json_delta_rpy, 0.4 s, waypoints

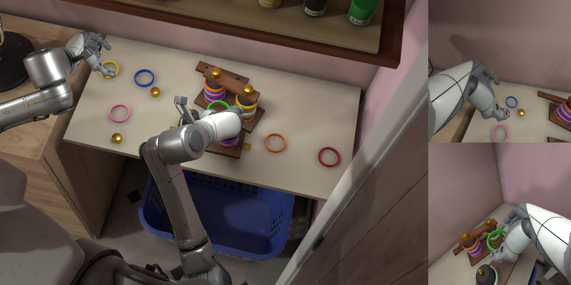R 610 -133 188, 57 40 -72, 56 -83 -2, 38, tips 12 11 134, 16 83 135, 7 47 76, -11 43 68. L 609 185 201, 38 -44 -82, -76 -65 0, 45, tips 12 -9 134, 16 -93 135, 7 -47 80, -11 -43 71. Base. Camera 13 -385 1287, 41 18 -89, 44 -90 2

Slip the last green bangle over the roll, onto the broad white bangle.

{"right": {"position": {"x": -6.3, "y": 69.1, "z": -17.2}, "rotation": {"roll": 0.3, "pitch": 0.1, "yaw": 5.7}, "grip": 0.22, "thumb": {"thumb_x": -1.0, "thumb_y": 3.0, "thumb_z": 0.0}, "index": {"index_x": 0.3, "index_y": -2.4, "index_z": 0.5}, "middle": {"middle_x": 0.0, "middle_y": 0.0, "middle_z": 0.3}, "ring": {"ring_x": 0.0, "ring_y": 0.5, "ring_z": -0.5}}, "left": {"position": {"x": 0.0, "y": -0.1, "z": -0.4}, "thumb": {"thumb_x": -0.1, "thumb_y": -0.3, "thumb_z": 0.0}, "index": {"index_x": 0.0, "index_y": 0.7, "index_z": 0.0}, "middle": {"middle_x": 0.0, "middle_y": 0.0, "middle_z": -0.7}, "ring": {"ring_x": 0.0, "ring_y": -0.1, "ring_z": -0.5}}, "base": {"forward": 0.0, "left": 0.1, "turn_left": 0.0}}
